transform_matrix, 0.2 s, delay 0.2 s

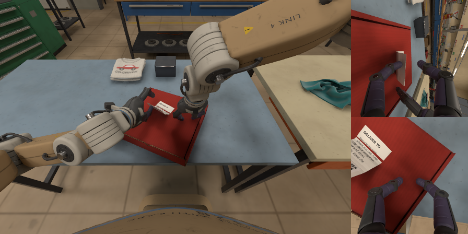R 414 -47 80, 29 4 -96, 14 -99 0, 28, tips 0 -23 146, 0 22 146. L 442 89 135, 83 -27 -48, 45 -19 87, 33, tips 0 26 145, 0 -24 146. Base. Head 0 52. Camera 102 1 486, 61 0 -79, 0 -100 0
right matrix: 0.948 0.139 0.286 0.414 0.134 -0.990 0.036 -0.047 0.289 0.004 -0.957 0.080; gripper: 0.028; thumb: 0.000 -0.023 0.146; index: 0.000 0.022 0.146
left matrix: 0.331 0.445 0.832 0.442 0.943 -0.191 -0.273 0.089 0.037 0.875 -0.483 0.135; gripper: 0.033; thumb: 0.000 0.026 0.145; index: 0.000 -0.024 0.146
base: 0.000 0.000 0.000
head: -0.001 0.907

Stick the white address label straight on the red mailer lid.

right matrix: 0.949 0.140 0.283 0.414 0.135 -0.990 0.037 -0.047 0.286 0.003 -0.958 0.074; index: 0.000 0.022 0.147
left matrix: 0.379 0.449 0.809 0.434 0.921 -0.265 -0.285 0.085 0.086 0.854 -0.514 0.132; gripper: 0.022; thumb: 0.000 0.020 0.147; index: 0.000 -0.019 0.147
